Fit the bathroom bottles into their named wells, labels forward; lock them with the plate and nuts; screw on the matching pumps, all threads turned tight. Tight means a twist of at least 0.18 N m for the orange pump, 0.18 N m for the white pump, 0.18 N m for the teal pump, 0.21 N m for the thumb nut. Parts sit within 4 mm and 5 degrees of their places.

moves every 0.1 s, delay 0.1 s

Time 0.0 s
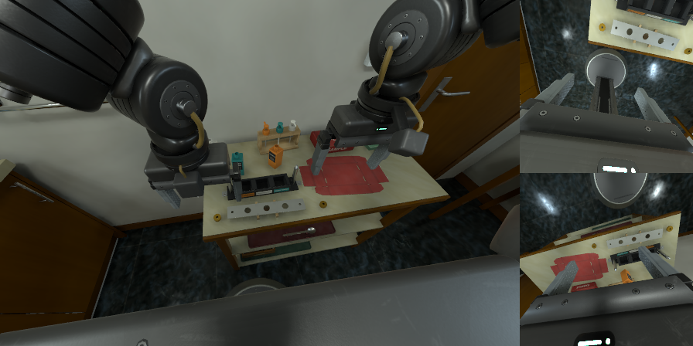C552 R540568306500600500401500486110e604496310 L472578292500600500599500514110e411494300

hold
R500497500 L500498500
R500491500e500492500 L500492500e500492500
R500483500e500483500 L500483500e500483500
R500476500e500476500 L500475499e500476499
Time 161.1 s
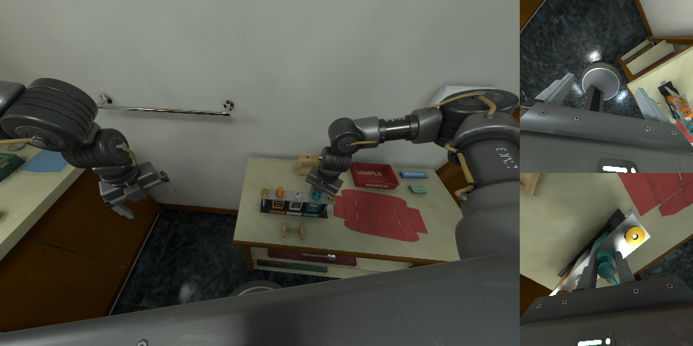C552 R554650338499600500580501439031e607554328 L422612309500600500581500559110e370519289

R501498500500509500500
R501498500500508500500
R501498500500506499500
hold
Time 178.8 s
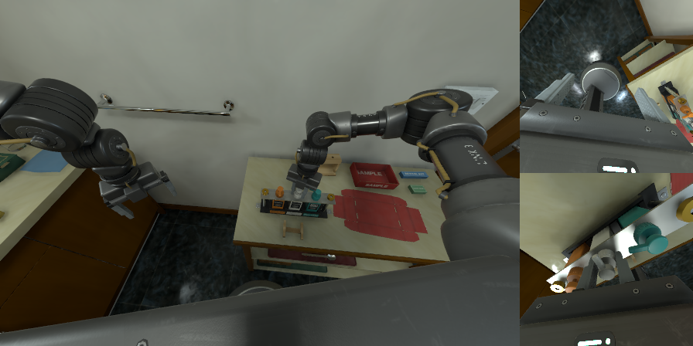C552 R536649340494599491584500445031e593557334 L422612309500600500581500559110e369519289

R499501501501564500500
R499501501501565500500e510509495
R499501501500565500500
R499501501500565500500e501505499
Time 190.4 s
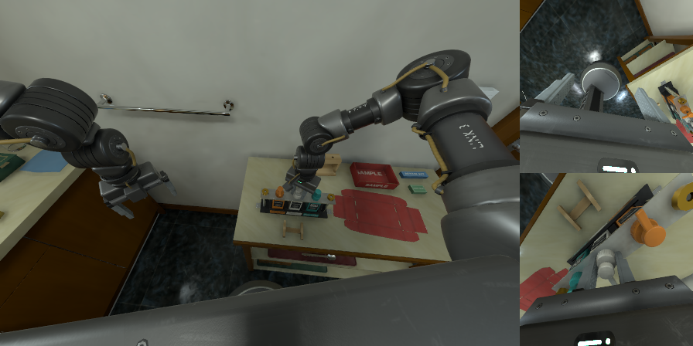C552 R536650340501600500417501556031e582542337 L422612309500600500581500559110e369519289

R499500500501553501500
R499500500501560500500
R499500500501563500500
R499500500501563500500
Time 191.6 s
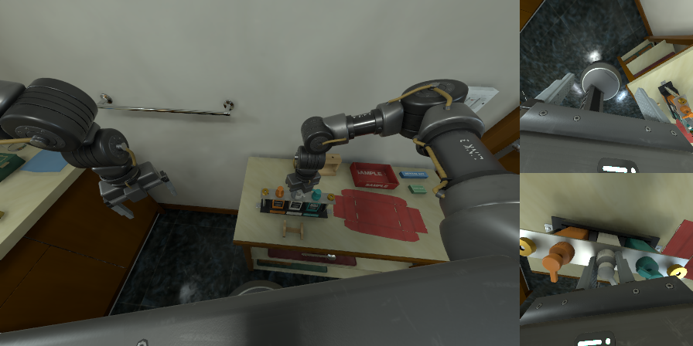C552 R536651340500600500598500522031e589554335 L422612309500600500581500559110e369519289

R500500500500541499500
R500500500500528500500
R500500500500514499500
hold
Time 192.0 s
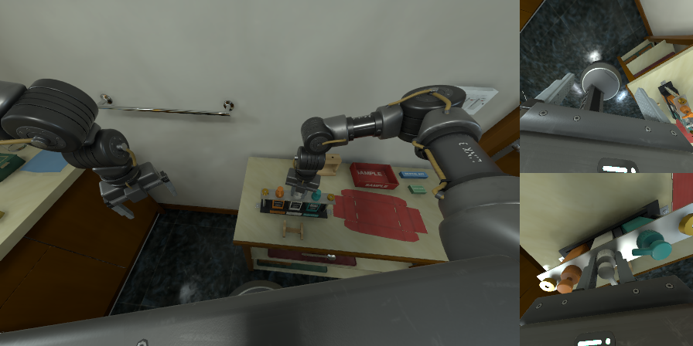C552 R536651340499600500594501466031e590556335 L422612309500600500581500559110e369519289

hold
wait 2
R500500500500502500510
R500500500500502500509
hold
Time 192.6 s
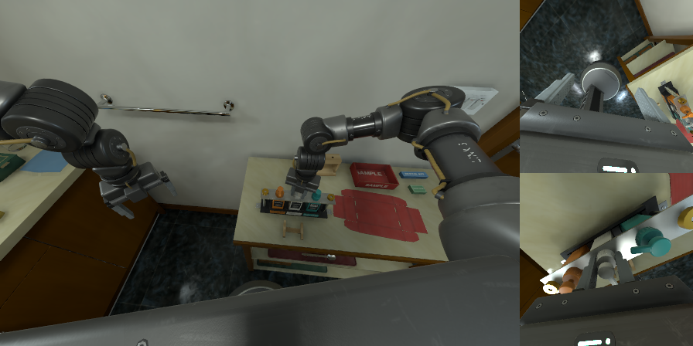C552 R536651340500600500593500462031e590556335 L422612309500600500581500559110e370519289

R500500500
R500498500
R500492500
R500481500e500484501
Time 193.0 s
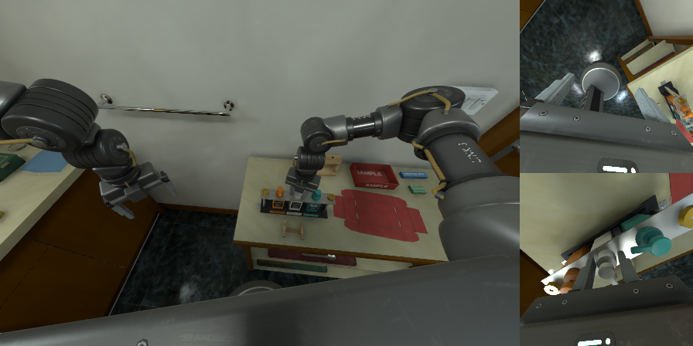C552 R536651340500600500592500461040e590556335 L422612309500600500581500559110e370519289

R501464500e500465499
R503449500500500500530e503450497
R509445500e508446492
R515449501e512450488
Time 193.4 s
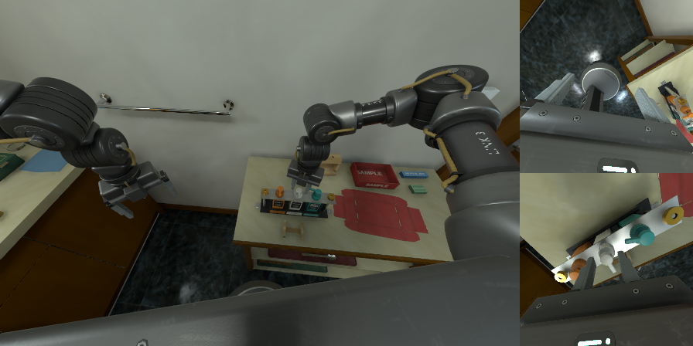C552 R536638340500600501592500461040e591544334 L422612309500600500581500559110e370519289

R520469500e517468487
R520486501
R514499501
hold
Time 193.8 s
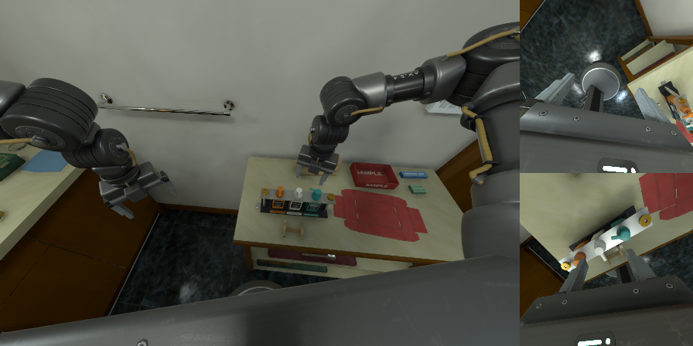C552 R543624340500600501592501461070e597530330 L422612309500600500581500559110e370519289

hold
hold
hold
hold
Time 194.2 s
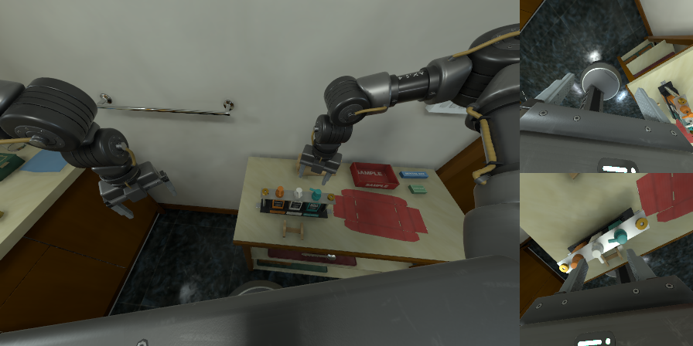C552 R544625340500600500592500461070e599530330 L422612309500600500581500559110e370519289

hold
R501501500
R500501500
hold
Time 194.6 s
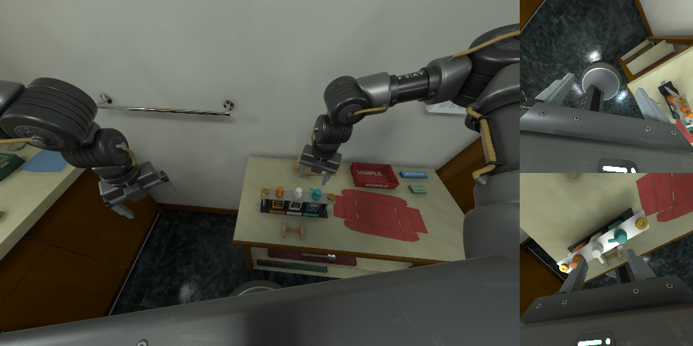C552 R544625340500600500592500461070e598531330 L422612309500600500581500559110e369519289

hold
hold
hold
hold
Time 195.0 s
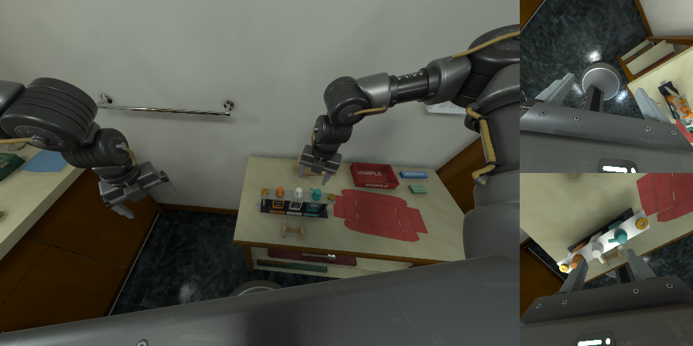C552 R544625341500600500592500461070e599531330 L422612309500600500581500559110e370519289

hold
hold
hold
hold
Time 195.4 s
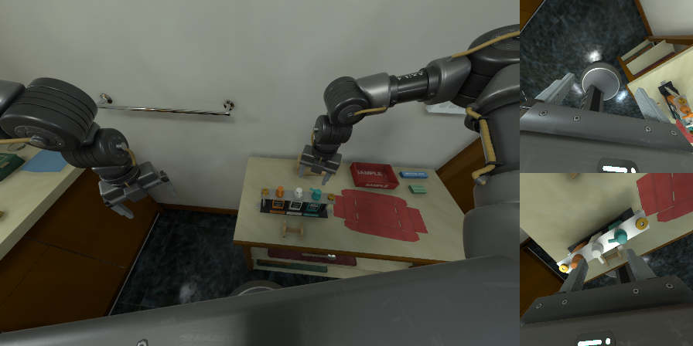C552 R544625341500600500592500461070e599531330 L422612309500600500581500559110e370519289

hold
hold
hold
hold
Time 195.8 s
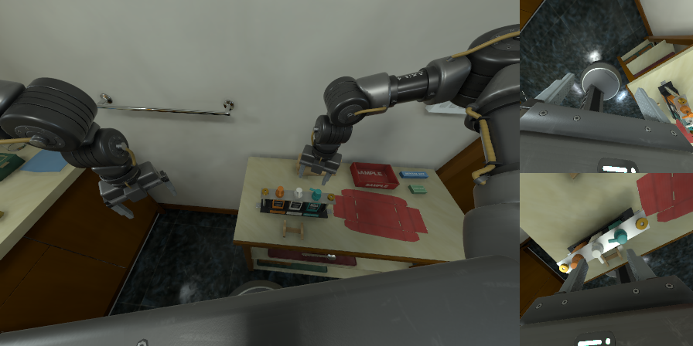C552 R544625341500600500592500461070e599531330 L422612309500600500581500559110e370519289

done
